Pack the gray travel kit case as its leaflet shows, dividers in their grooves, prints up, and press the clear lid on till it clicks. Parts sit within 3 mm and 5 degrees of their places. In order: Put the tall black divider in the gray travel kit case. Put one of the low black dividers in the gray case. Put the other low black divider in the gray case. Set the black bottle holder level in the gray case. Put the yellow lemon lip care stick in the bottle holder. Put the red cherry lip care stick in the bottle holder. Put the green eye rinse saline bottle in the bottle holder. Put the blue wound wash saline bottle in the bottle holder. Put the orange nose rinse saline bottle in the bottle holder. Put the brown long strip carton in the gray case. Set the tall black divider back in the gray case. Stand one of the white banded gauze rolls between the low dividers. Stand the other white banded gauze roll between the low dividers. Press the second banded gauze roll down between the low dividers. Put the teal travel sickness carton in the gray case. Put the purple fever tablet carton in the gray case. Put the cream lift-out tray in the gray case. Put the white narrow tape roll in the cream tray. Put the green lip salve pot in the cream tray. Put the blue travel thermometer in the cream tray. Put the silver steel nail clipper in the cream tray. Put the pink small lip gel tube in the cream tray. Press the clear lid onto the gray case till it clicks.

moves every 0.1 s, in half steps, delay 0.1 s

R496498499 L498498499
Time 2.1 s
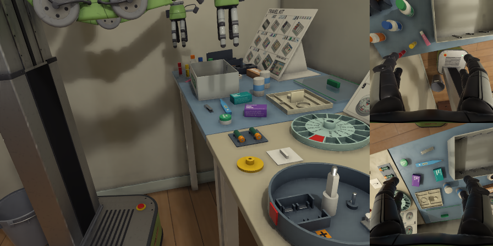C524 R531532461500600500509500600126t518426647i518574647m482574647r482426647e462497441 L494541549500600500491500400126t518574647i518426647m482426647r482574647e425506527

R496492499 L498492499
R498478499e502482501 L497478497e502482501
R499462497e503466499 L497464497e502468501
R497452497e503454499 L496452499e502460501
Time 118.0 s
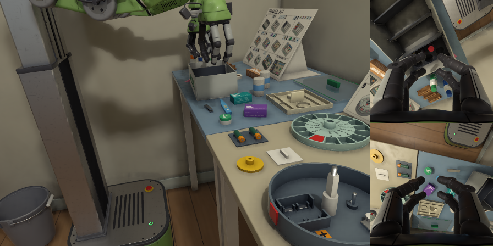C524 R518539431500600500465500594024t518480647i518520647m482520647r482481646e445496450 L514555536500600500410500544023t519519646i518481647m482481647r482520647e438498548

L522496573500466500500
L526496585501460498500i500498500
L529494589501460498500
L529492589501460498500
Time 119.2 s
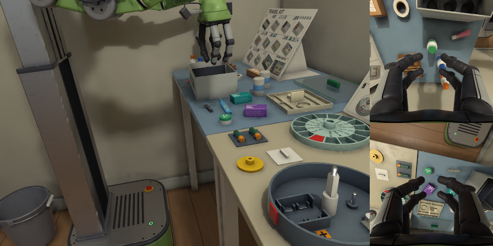C524 R518539431500600500465500594024t518480647i518520647m482520647r482481646e445496450 L527553572500600500401500487034t519525646i518475647m482475647r482525647e450494559

hold
hold
hold
L497520501
L496542502
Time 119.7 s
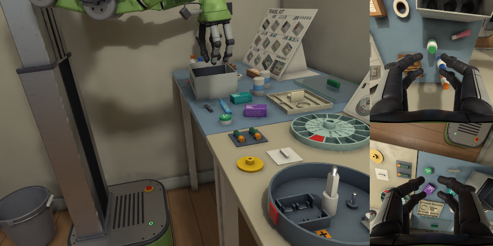C524 R518539431500600500465500594024t518480647i518520647m482520647r482481646e445496450 L527553572500600500401500487034t519525646i518475647m482475647r482525647e450494559

L496550502
L497546501500498500500
L497536501
L497526501
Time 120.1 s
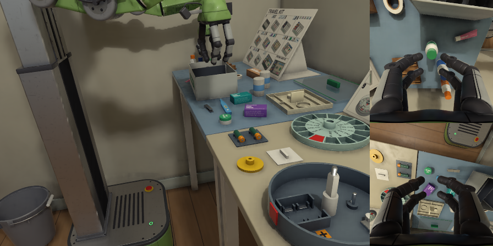C524 R518539431500600500465500594024t518480647i518520647m482520647r482481646e445496450 L526564572499600500401499486034t519525646i518475647m482475647r482525647e450497559

L496514500
hold
L498498499
hold
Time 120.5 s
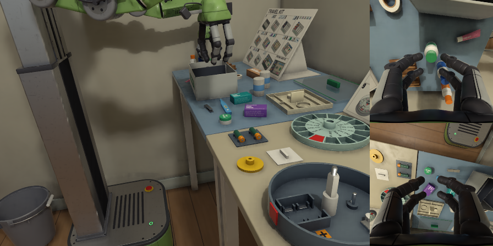C524 R518539431500600500465500594024t518480647i518520647m482520647r482481646e445496450 L526567572500600500401500486034t519525646i518475647m482475647r482525647e450499559

Lt500498500i500503500m500503500r500496500
Lt500495500i500505500m500505500r500494500
Li500505500m500505500
Lt500495500i500505500m500505500r500494500
Lt500495500i500505500m500505500r500494500
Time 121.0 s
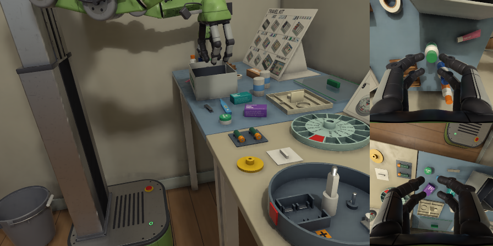C524 R518539431500600500465500594024t518480647i518520647m482520647r482481646e445496450 L526567572500600500401500486027t519521646i518479647m482479647r482521647e450499559

Lt500495500i500505500m500505500r500494500
Lt500495500i500505500m500505500r500494500
Lt500501500i500500499m500505500r500494500
Lm500505500r500494500
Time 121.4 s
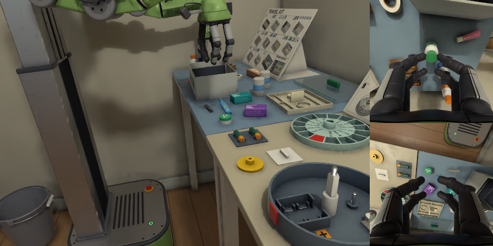C524 R518539431500600500465500594024t518480647i518520647m482520647r482481646e445496450 L526567572500600500401500486019t519517647i518482647m482484647r482514647e450499559

Lm500505500r500494500
Lm500505500r500494500
Li500499501m500505500
Lm500505500
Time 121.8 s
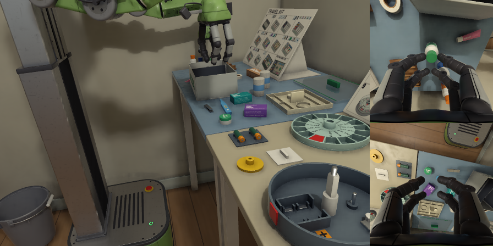C524 R518539431500600500465500594024t518480647i518520647m482520647r482481646e445496450 L526567572500600500401500486021t519519647i518482646m482490647r482507647e450499559

Lt500497499i500503499m500504498r500495498
Lt500492497i500511496m500510495r500488494
Lt500498500i500503500m500504500r500498499
Lt500498499i500503499m500505498r500495497
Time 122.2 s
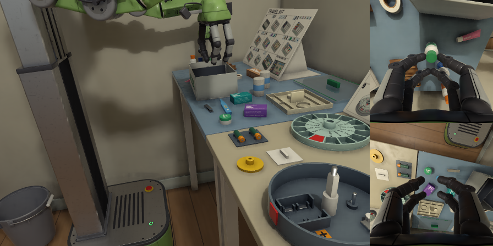C524 R518539431500600500465500594024t518480647i518520647m482520647r482481646e445496450 L526567572500600500401500486019t519517646i518483646m482493646r482505647e450499559

Lt500494498i500510497m500511495r500489495
L497500501t500489496i500516494m500517491r500482491
Lt500489496i500516494r500482491
Lt500489496m500517492r500482491
hold
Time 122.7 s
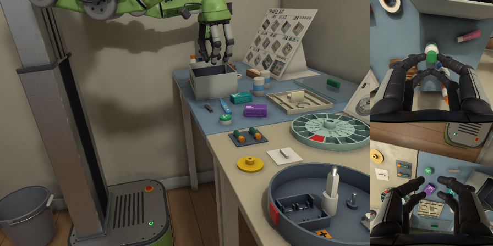C524 R518539431500600500465500594024t518480647i518520647m482520647r482481646e445496450 L526567572500600500401500486017t519516646i518484646m482494646r482504646e450499559

hold
L494476487500502500500
L490452470
L485438445500504500500
L478434427500506500500
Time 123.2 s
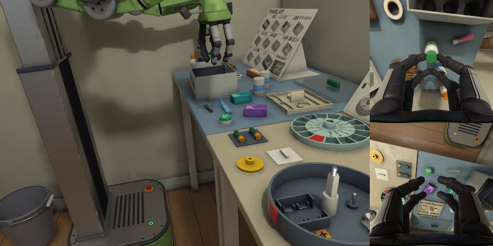C524 R518539432500600500465500594024t518480647i518520647m482520647r482481646e445496450 L525560568500600500401500487017t519516646i518484646m482494647r482504646e449497558

L474432417499508502500
L474436417499508502500e484480476
L480454428499506502500e490492479
L483480442499504502500e494498484
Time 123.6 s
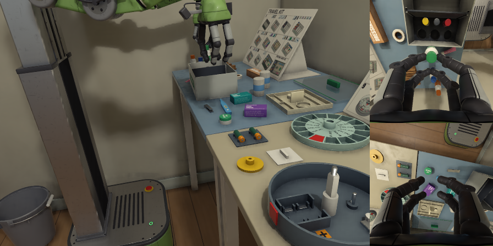C524 R518539431500600500465500594024t518480647i518520647m482520647r482481646e445496450 L520547551501600501400501493017t519516646i518484646m482494647r482504646e444493552

L491520466e496510491
L495552490
L498554499
L497538501
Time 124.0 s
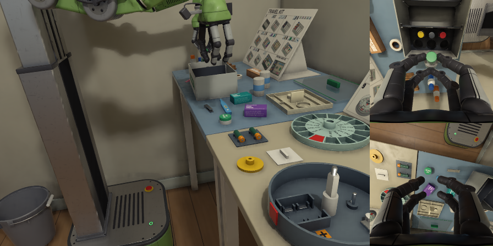C524 R518539431500600500465500593024t518480647i518520647m482520647r482481646e445496450 L519552545500600501400500493017t519516646i518483646m482494646r482504646e442495550

L494532494
hold
L496522488
hold
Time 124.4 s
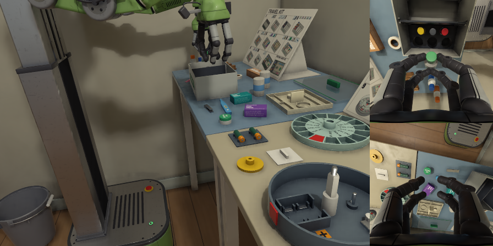C524 R517538432500600500464500593024t518480647i518520647m482520647r482481646e446496450 L519554547501600502400501493017t519516646i518483646m482493646r482504646e443496550

hold
hold
hold
L495522485483502501500
L495526482472502499500
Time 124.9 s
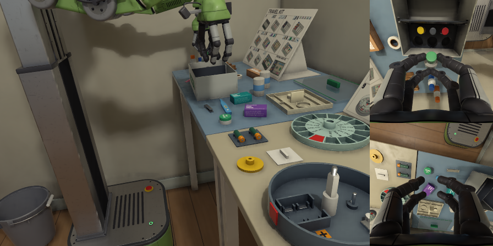C524 R518538432500600500465500594024t518480647i518520647m482520647r482481646e446496450 L519554547500600503400501493017t519516646i518483646m482493646r482504646e443497550

L494532480468500498500
L492536479467500500500
L492538476471502501500
L493538474477502502500
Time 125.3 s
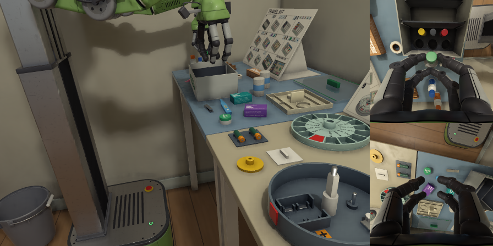C524 R517538432500600500464500593024t518480647i518520647m482520647r482481646e446496450 L519555547503599485400502493017t519516646i518483646m482493646r482504646e441497553

L497526482
L498514492
L497510498
L494514498
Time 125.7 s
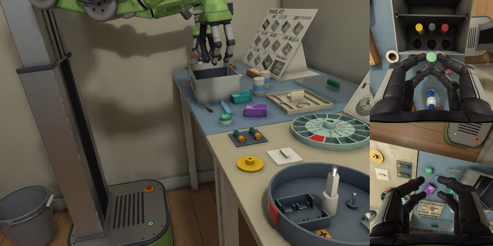C524 R518539431500600501465500594024t518480647i518520647m482520647r482481646e445496449 L519561543502597476400500494017t519516646i518484646m482494646r482504646e440500554

L494522498
L497528498
L499530494
L497536493
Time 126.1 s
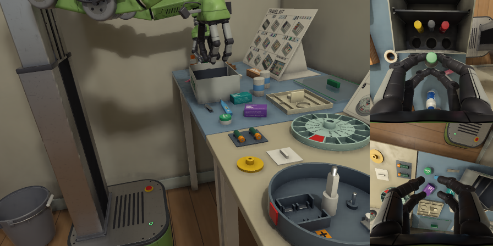C524 R517538432500600500465500594024t518480647i518520647m482520647r482481646e445496450 L519563544503597475400501494016t519516646i518484646m482494647r482504646e440500554

L497536493
hold
hold
L497524493
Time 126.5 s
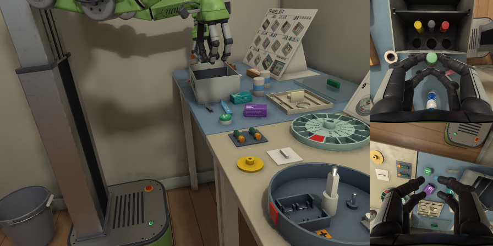C524 R517538432501600500465500593024t518480647i518520647m482520647r482481646e446496450 L519563544503596474400502495017t519517645i518484645m482494647r482504646e441501555

L495514492
L497512493
L497512493
hold
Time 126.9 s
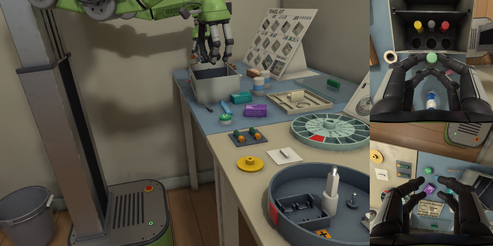C524 R518538432500600500465500594024t518480647i518520647m482520647r482481646e446496449 L519563544502597474400501495017t519517645i518484645m482494647r482504646e441500554

hold
hold
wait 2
L497506493
L497500493
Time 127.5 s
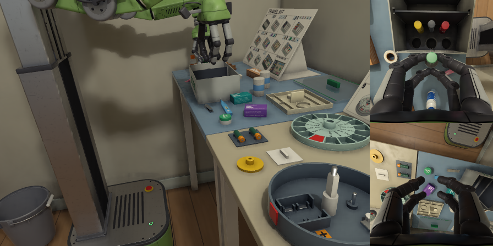C524 R518538432500600500465500594024t518480647i518520647m482520647r482481646e446496449 L519563544502597475400501494016t519516645i518484645m482494647r482504646e441500554

L498494496
L497488498
L496482502
L496478510i500516493
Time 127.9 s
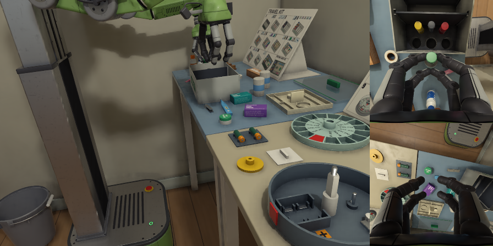C524 R518539431500600500465500594024t518480647i518520647m482520647r482481646e445496449 L519561543502597475400500494017t519516646i518484646m482494647r482504646e440500554

L496478517
L498480515
L498490511
hold
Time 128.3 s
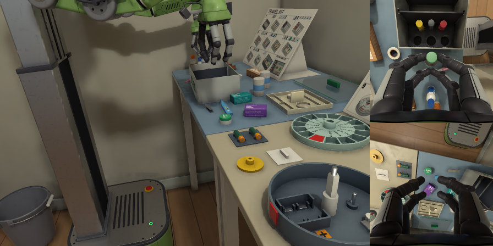C524 R518538431500600500465500594024t518480647i518520647m482520647r482481646e445496449 L518557546502597476400501494017t519516646i518484646m482494647r482504646e440498555

hold
L498498499
hold
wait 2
L499508509487500499500
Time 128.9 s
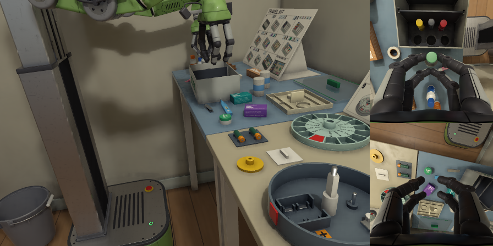C524 R518539431500600500465500594024t518480647i518520647m482520647r482481646e445496450 L518557546502597476400501494017t519516646i518484646m482494647r482504646e440498555

L499520516473500497500
L499526521468500498500
L497526519468500498500
L499526521468500498500
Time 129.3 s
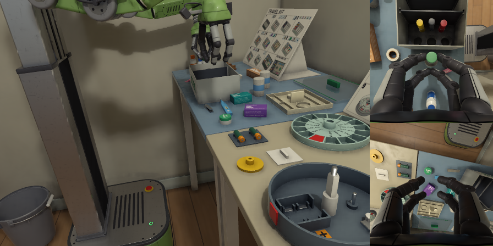C524 R518539431500600500465500594024t518480647i518520647m482520647r482481646e445496450 L518561548503592461400500494017t519516646i518484646m482494647r482504646e441499558

L498526518469500497500
L499522513479500496500
L498518506489500498500
L496516502
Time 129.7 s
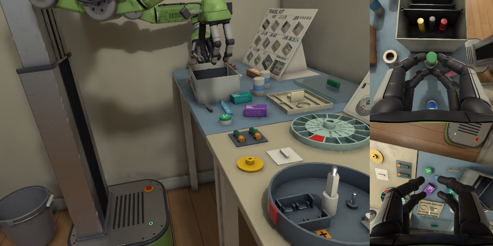C524 R518539432500600500465500594024t518480647i518520647m482520647r482481646e445496450 L519566552504581442400501494017t519516646i518484646m482494647r482504646e444502563

L496516500
L498510499
hold
hold
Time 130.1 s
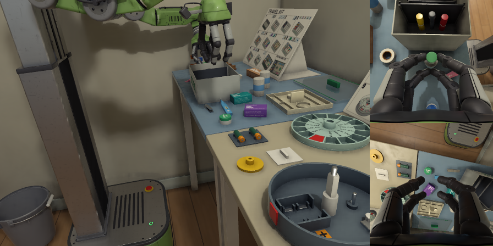C524 R518539431500600500465500594024t518480647i518520647m482520647r482481646e445496450 L519570552504580441400501494017t519516646i518484646m482494647r482504646e445503564

hold
Lt500494498i500508497m500509496r500491496
Lt499500500i500501500m500501500r500499500
Lt500501500i500499500m500499500r500501500
Lt500502500i500499500m500499500r500501500
Lt500502499i500498499m500498499r500502499
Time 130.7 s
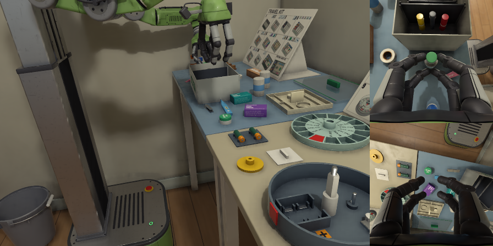C524 R518539431500600500465500594024t518480647i518520647m482520647r482481646e445496450 L519569552504581441400501494019t518518647i518482646m482492647r482506647e445503564

Lt500503500i500498500m500498500r500502500
Lt500508500i500491500m500488499r500512499
Li500490501m500484500r500518500
Lt500504500
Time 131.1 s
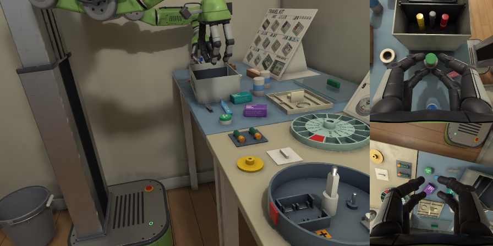C524 R518539431500600500465500594024t518480647i518520647m482520647r482481646e445496450 L519570552504581441400501494027t518522646i518479646m482489647r482509647e445503564

Lt500499500i500497500
Lt500499500i500501500
Li500503500
hold
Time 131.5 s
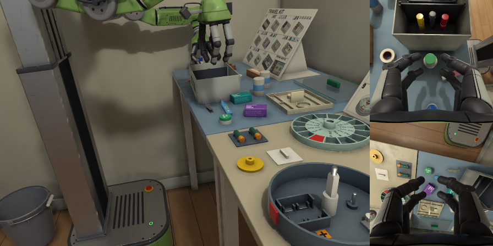C524 R518539431500600500465500594024t518480647i518520647m482520647r482481646e445496450 L519570552504581441400501494037t518525646i518473646m482475647r482525647e445503564

hold
hold
hold
L497496501509500501500
L497492501525500502500
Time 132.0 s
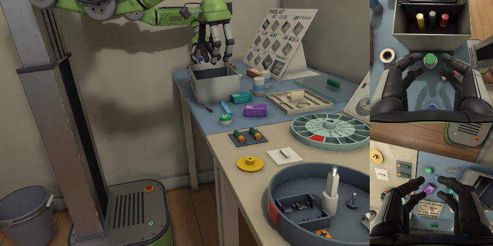C524 R518539431500600500465500594024t518480647i518520647m482520647r482481646e445496450 L519570552504581442400501494035t518525646i518475646m482475647r482525647e445503564

L497490498541500502500
L499490494550500503500
L500488493552498504500
L499488494550498503500
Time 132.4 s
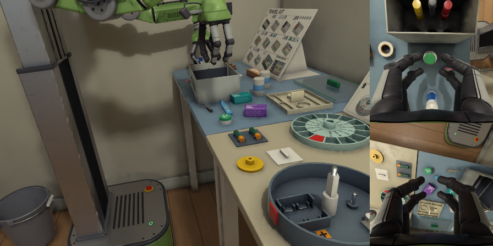C524 R518539431500600500465500594024t518480647i518520647m482520647r482481646e445496450 L518568552502595469400500494035t518525646i518475646m482475647r482525647e442502559

L498490496544500502500
L499492497532500502500
L499496497521500501500
L498498499
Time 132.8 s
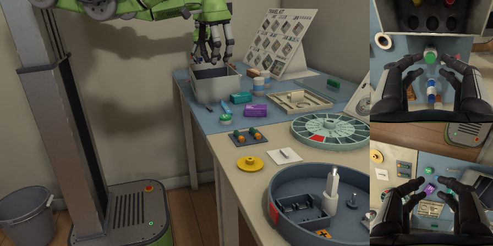C524 R518539431500600500465500594024t518480647i518520647m482520647r482481646e445496450 L519567552500600498400500493035t518525646i518475646m482475647r482525647e441501553

hold
hold
hold
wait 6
L500498504
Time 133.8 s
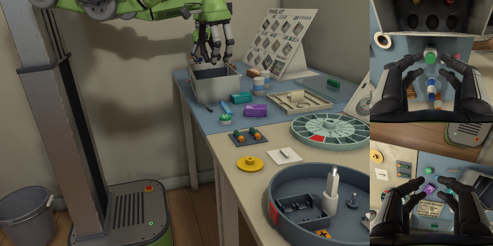C524 R518539431500600500465500594024t518480647i518520647m482520647r482481646e445496450 L519567552500600499400500494035t518525646i518475646m482475647r482525647e441501552

L501498506502502501500
hold
L501500503
L499500502
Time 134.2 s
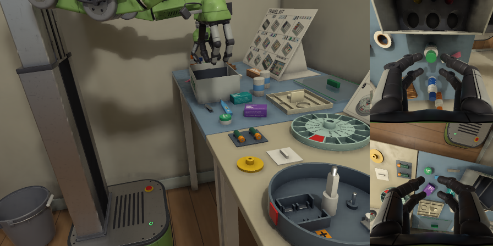C524 R518539431500600500465500594024t518480647i518520647m482520647r482481646e445496450 L519567553499600500400500495035t518525646i518475646m482475647r482525647e442501552

hold
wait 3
Lt500496500i500504500m500505500r500495500
hold
Lt500496500i500504500m500505500r500495500
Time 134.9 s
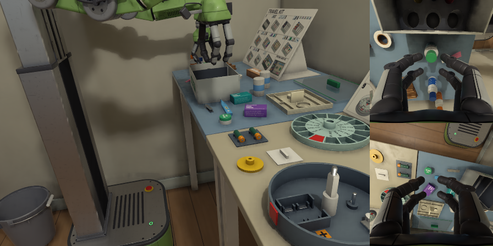C524 R518539431500600500465500594024t518480647i518520647m482520647r482481646e445496450 L519567553500600500400500495033t518524646i518475646m482476647r482524647e442501552

Lt500496500i500504500m500505500r500495500
Lt500496500i500504500m500505500r500495500
Lt500496500i500504500m500505500r500495500
Lt500496500i500504500m500505500r500495500
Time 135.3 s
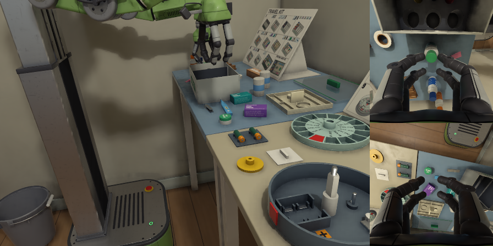C524 R518539431500600500465500594024t518480647i518520647m482520647r482481646e445496450 L519567553500600500400500495022t518519646i518481646m482482647r482518647e442501552

Lt500498500i500499500m500505500r500495500
Lt500501500i500499500m500505500r500495500
Lm500505500r500495500
Lm500505500r500495500
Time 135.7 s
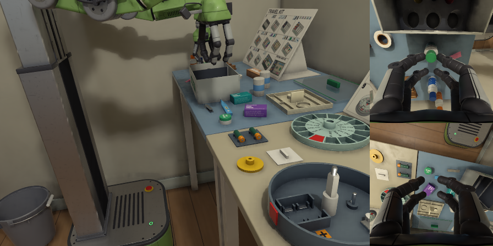C524 R518539431500600500465500594024t518480647i518520647m482520647r482481646e445496450 L519567553500600500400500495021t518517647i518481647m482488647r482512647e442501552

Lm500505500r500495500
Li500501500
Lt500495499i500508498m500506497r500494497
Lt500498500i500502500m500503500r500497500
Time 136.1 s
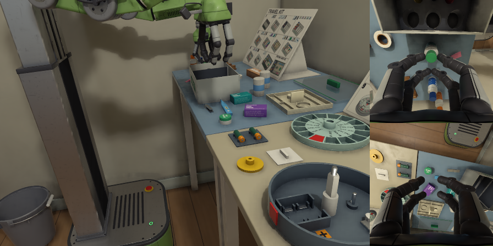C524 R518539431500600500465500594024t518480647i518520647m482520647r482481646e445496450 L519567553500600500400500495020t518518646i518482647m482493647r482507647e442501552

Lt500499500m500502499r500498499
Lt500496499i500507498m500508497r500492497
Lt500491497i500514495m500514493r500486493
Lt500489495i500517493m500517491r500483491
Lt500489495
Lt500488495i500517493m500517491r500483491
hold
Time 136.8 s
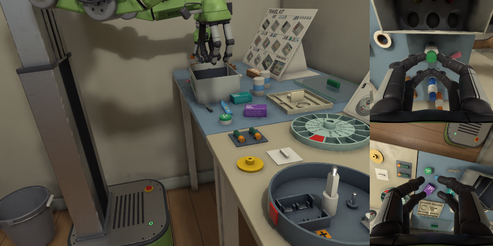C524 R518539431500600500465500594024t518480647i518520647m482520647r482481646e445496450 L519567553500600500400500495017t518516646i518484646m482495646r482505646e442501552

Lt500489496r500483492
Lm500517492
hold
L498486496
L498466489
L498446473
Re503498499 L498432454e506482487
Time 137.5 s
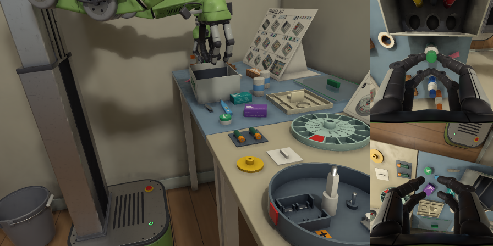C524 R518539431500600500465500594024t518480647i518520647m482520647r482481646e445496450 L519562551500600500400500494017t518516646i518484646m482495646r482505646e442499552

L498428444500498500500
L499426442
L500446448
L499482461
